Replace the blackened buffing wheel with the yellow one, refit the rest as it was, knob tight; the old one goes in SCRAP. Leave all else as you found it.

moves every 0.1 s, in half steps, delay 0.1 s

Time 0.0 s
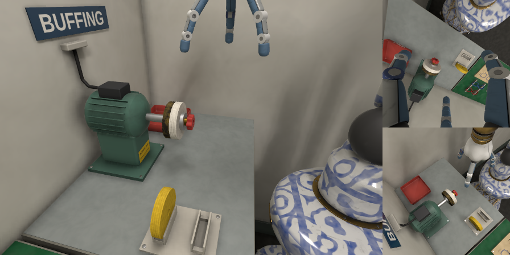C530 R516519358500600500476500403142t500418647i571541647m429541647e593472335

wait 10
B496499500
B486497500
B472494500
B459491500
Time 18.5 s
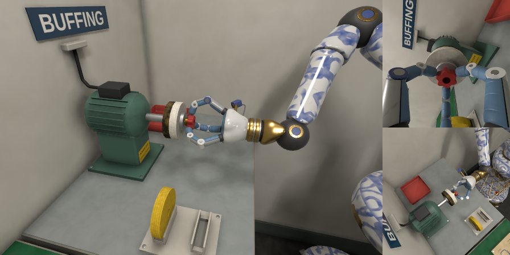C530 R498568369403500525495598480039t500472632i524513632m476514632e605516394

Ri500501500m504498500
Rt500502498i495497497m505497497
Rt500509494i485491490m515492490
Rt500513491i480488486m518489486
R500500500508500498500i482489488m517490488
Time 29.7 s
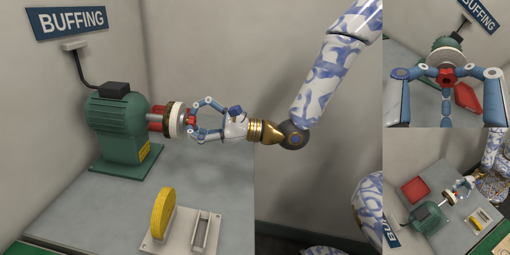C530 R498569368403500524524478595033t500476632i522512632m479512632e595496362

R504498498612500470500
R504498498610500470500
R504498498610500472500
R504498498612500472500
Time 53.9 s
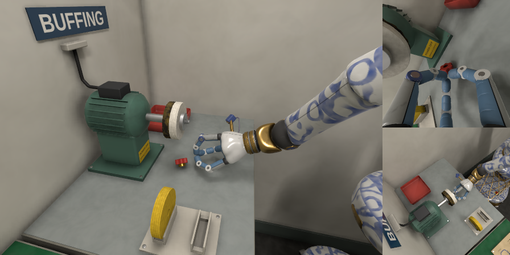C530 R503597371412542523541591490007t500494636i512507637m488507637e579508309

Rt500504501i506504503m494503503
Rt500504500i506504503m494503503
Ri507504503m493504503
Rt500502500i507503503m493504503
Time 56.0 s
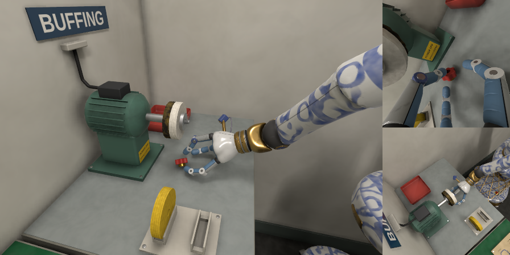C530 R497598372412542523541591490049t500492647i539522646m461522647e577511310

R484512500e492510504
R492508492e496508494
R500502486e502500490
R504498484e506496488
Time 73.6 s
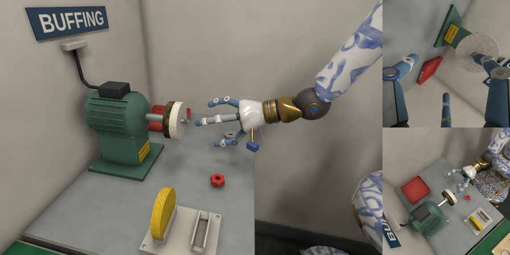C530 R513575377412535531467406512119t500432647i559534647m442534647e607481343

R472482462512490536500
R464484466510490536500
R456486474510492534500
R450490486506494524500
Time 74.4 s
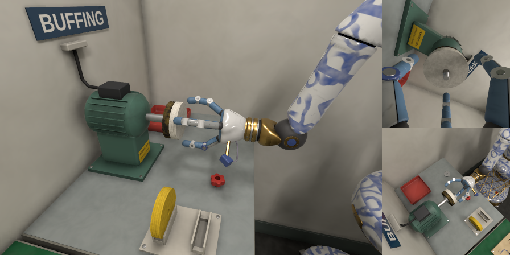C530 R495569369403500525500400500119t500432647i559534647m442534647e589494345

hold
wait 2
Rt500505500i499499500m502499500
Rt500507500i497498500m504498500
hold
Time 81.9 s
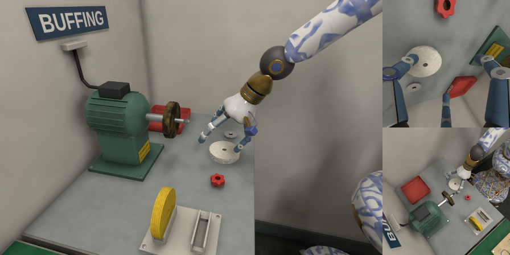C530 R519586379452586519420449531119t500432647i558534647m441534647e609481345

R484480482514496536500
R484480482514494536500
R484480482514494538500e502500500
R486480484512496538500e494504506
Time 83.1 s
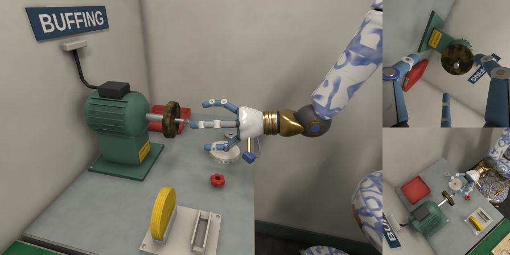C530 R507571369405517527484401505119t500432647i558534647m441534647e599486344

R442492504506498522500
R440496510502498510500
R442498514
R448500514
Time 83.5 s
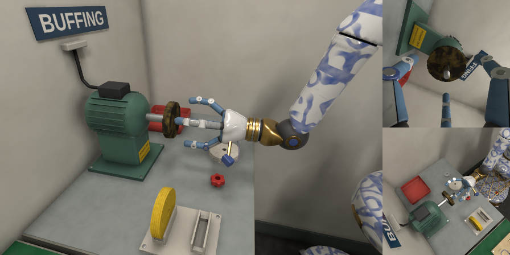C530 R496569369403500525500400500119t500432647i558534647m441534647e589494346

R468502510500500500500
hold
R500498500
hold
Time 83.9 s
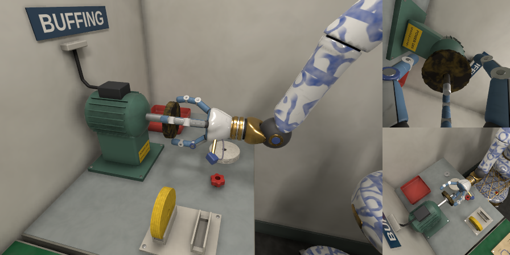C530 R489569371403500525500400500119t500432647i558534647m441534647e587497347

Rt500504500i498499500m502499500
Rt500506500i497498500m504498500
Ri497498500
Ri496498500m504498500
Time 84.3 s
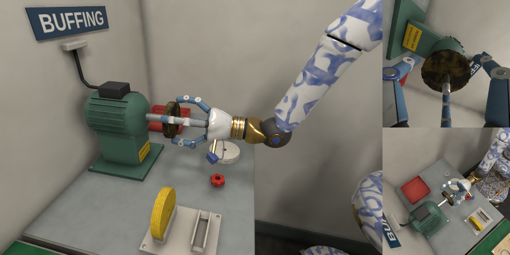C530 R489569371403500525500400500114t500437647i557533647m444532647e587497347

Ri496498500m504498500
Rt500501500i496498500m504498500
Rt500502500i496498500m504498500
Rt500503500i496498500m504498500
Rt500503500i496498500m504497500
Rt500503500i496497500m504497500
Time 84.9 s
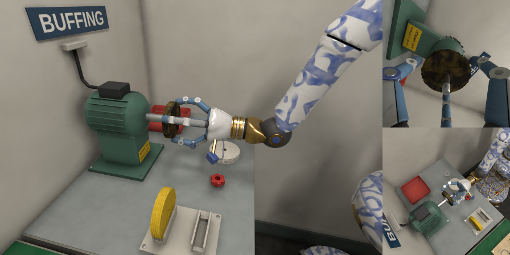C530 R489569371403500525500400500101t500440647i550529647m450529647e587497347

Rt500503500i496497500m504497500
Rt500503500i501500500m500501500
Rt500503500i501500500m500501500
Rt500499500i499500500m501500500
Rt500507500i488493499m513492499
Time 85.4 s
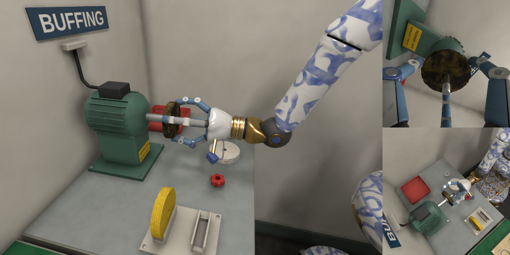C530 R489569371403500525500400500098t500444647i550529647m451529647e587497347

Rt500517499i476486497m524485497
R504500500t500524497i469482493m532482493
R524500494
R546500488
R558500484
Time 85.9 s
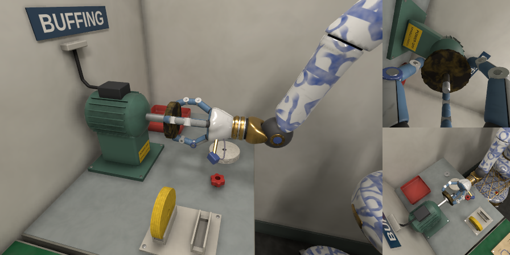C530 R491569370403500525500400500093t500446647i547527646m453527646e587496346

R558500484
R558500486500500498500
R556502492498502494500
R542506508496504484500
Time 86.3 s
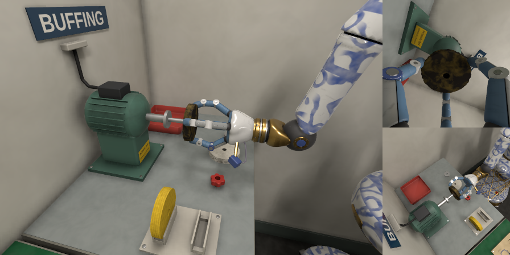C530 R503569367403501525499400500093t500446646i547527646m453527646e592492345

R524510526492508472500
R514510538490508466500
R510510540488510464500
R508512542488510462500
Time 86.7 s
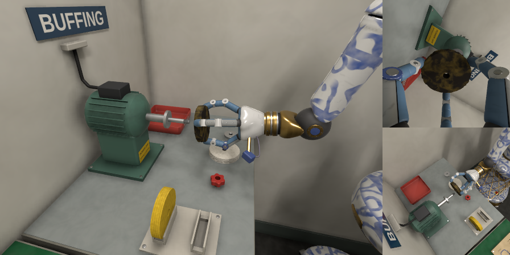C530 R509571372406519529482402505093t500446646i547527646m453527646e600485344

R506512540486508462500i469484494m530483494
R506512540486508462500
R506512542486510462500
R506512540486510462500
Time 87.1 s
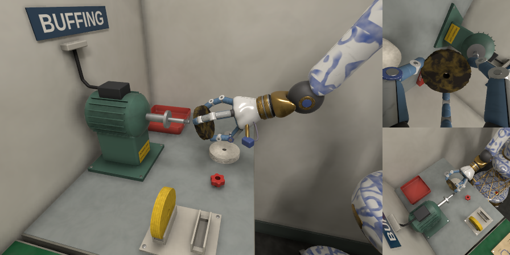C530 R511575380416545531458411516093t500446646i547527646m453527646e609481344

R506512542484508464500
R508514542484508464500
R508514542484508464500
R506514540482506464500
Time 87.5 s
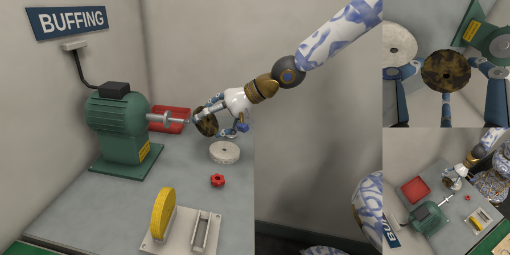C530 R512578389433568530438427528093t500446646i547527646m453527646e610481346

R506514542482506464500
R506516544482508464500
R504516542482508464500
R506516542482506466500m531484494
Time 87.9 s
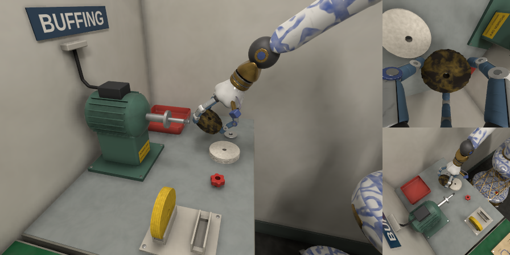C530 R514582397455587522423450539093t500446646i547527646m453527646e604485352

R506516542482506466500
R504516542482506466500
R504516542482506466500
R504516544480506466500
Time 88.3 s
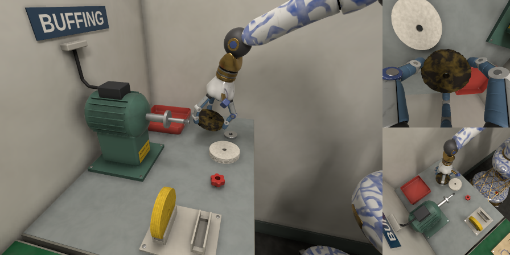C530 R516586406479597511415476548093t500446646i547527646m453527646e594495361

R504514538482504470500
R502510524490502482500
R502502508
R502496500500500500500
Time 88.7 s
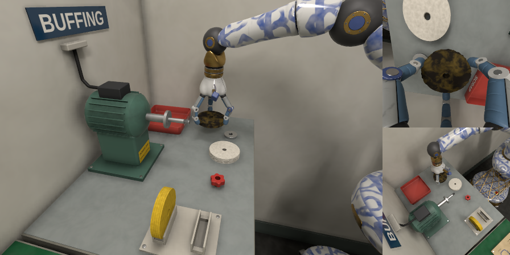C530 R517589413500600500414500552093t500446646i547527646m453527646e585511370

R500498500
hold
hold
B504499500
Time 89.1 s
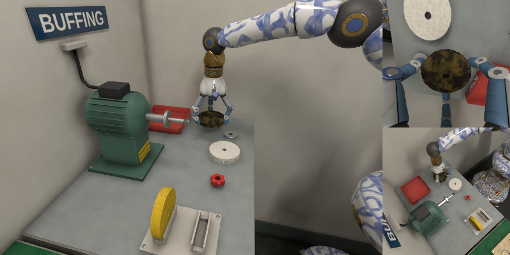C530 R517589413500600500414500552093t500446646i547527646m453527646e584511370

B511497500
B519494500
B525492500
B531490500
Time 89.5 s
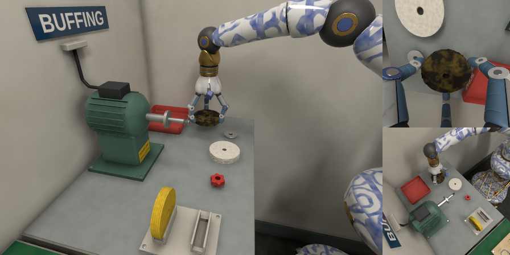C530 R512589416500600500414500552093t500446646i547527646m453527646e581511372

B536489500
B540487500
B541487500
B542487500
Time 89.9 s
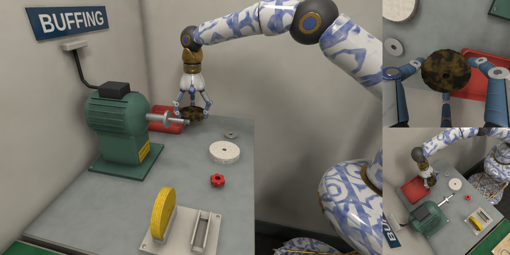C530 R498589425500600500414500552093t500446646i547527646m453527646e568511380

Ri469484494m531485494 B541487500
B539487500
B535489500
B529491500
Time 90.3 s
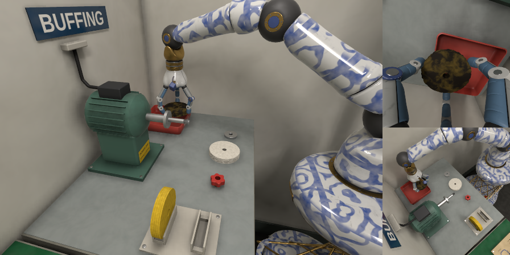C530 R483589435500600500414500552093t500446646i547527646m453527646e552511390

B523493500
B516495500
B509497500
hold
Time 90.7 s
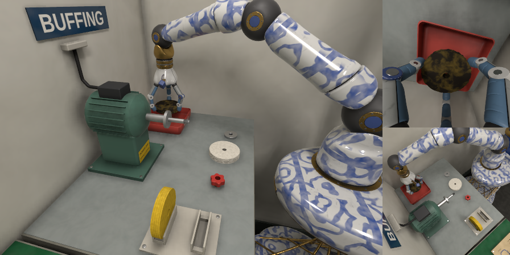C530 R475589439500600500414500552093t500446646i547527646m453527646e543511396

hold
hold
hold
R500502500
R494518500
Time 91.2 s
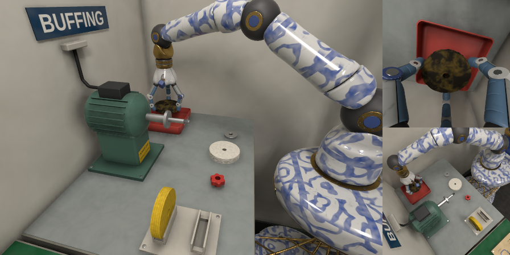C530 R475589439500600500414500552093t500446646i547527646m453527646e543511396

R488536500
R490546502
R496544502
R500542500i468485493
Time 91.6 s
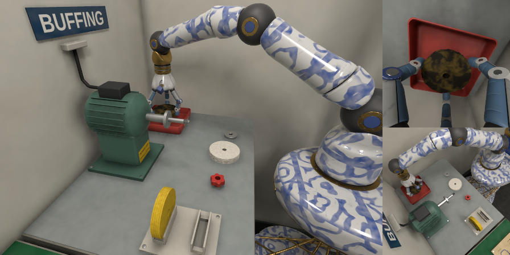C530 R474595439500600500414500552093t500446646i547527646m453527646e541515397

R500540500
R500532500
R500524500
R500512500
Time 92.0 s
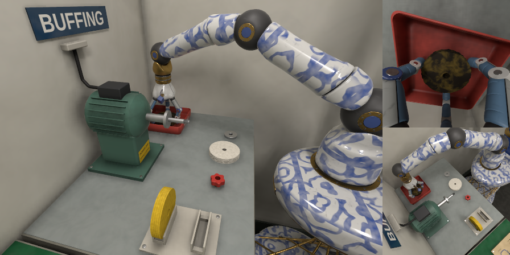C530 R474603440500600500414500552093t500446646i547527646m453527646e539517398

R500510500
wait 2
R500506500t500511500i484492499m517492499
R500504500t500499500i500500501m500500501
R500504500i501500500m499500500
Rt500498500i501501500m499501500
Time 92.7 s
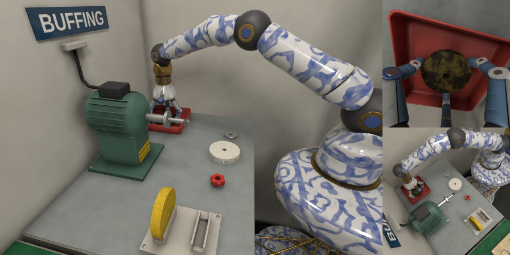C530 R474604440500600500414500552094t500445647i548528647m452528647e539518398

R500502500t500498500i501501500m499501500
R500494500t500498500i502501500m498501500
R500466500t500492500i507504500m493504500
R502436498m493504500
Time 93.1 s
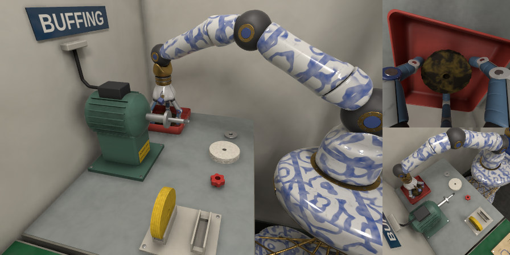C530 R474604440500600500414500552099t500443646i550529647m450529647e539517398

R506416492m495503500
R512412480i502501500m498501500
R526418458
R540428438
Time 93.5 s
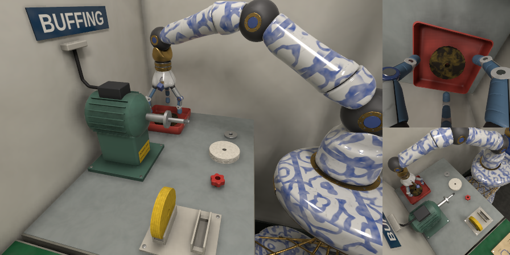C530 R475588438499600500414499552113t500436646i556532647m444532647e543510395

R548436426
R550440420
R552442420
R550442418
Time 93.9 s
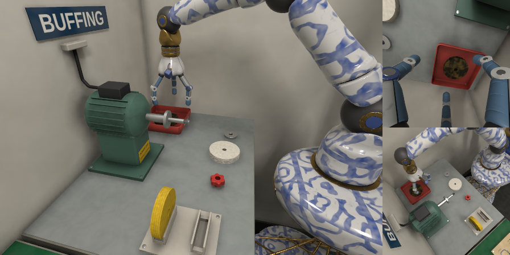C530 R484574423499600501414499551113t500436646i556533647m444532647e554493384

R546442416
R540446412498498498500
R530454404498494498500
R518460398498490498500
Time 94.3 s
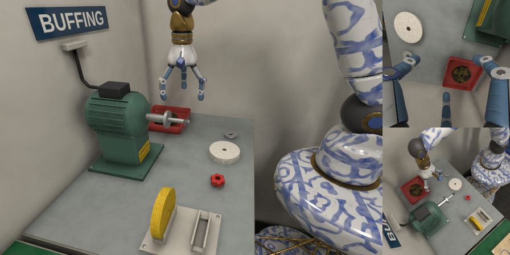C530 R494562406499600501414499551113t500436646i556533647m444532647e567481373

R502470394498486498500
R490478392498484498500
R480486394500484500500
R474492394500482500500
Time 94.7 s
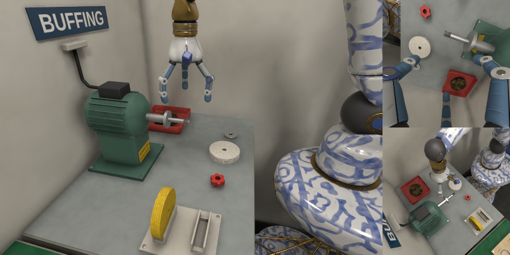C530 R495556384500600500410500543113t500436646i556533647m444532647e573478366

R472498392498482500500
R474504392498484500500
R478512392498486500500
R482522394500488500500
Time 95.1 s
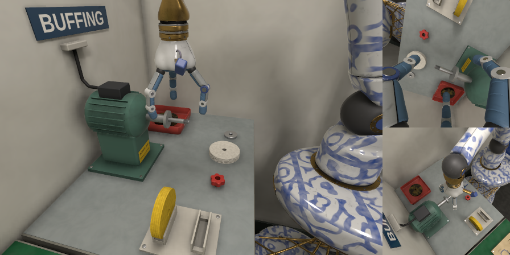C530 R490555361500600500405500531113t500436646i556533647m444532647e571478361

R486534398500492500500
R488544400
R492552404498498502500
R496554406
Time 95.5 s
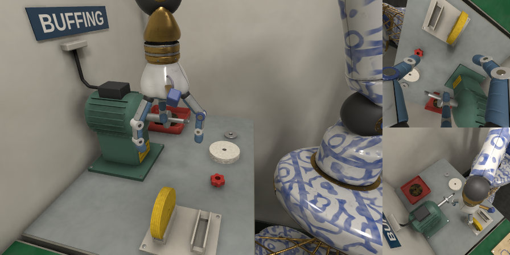C530 R487562339500600501403500526113t500436646i556533647m444532647e565481356

R498548416
R498542432
R498524462
R500508486
